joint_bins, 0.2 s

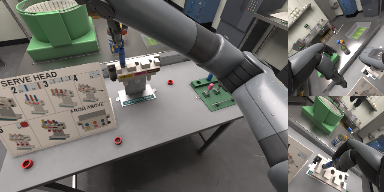R joints 80 25 -45 102 51 -102 57, 559 87 333, 2 -2 -100, 95 32 1, 8, tips 16 34 123, 24 52 123, 6 64 125, -14 43 56. L joints 101 71 -53 79 -95 96 -150, 577 193 484, 0 0 -100, -100 0 0, 96, tips 17 13 122, 29 -106 123, 6 -107 125, -18 -107 121. Torso joints 601. Base. Head 0 50. Camera 128 0 552, 65 0 -76, 0 -100 0

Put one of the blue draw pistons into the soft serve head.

128 128 121 131 121 129 129 1 128 128 128 128 128 128 128 128 128 128 128 128 128 128 128 128 128 128 128 255 128 128 128 128 128 128 128 128 128 128 128 128 128 128 128 128 128 128
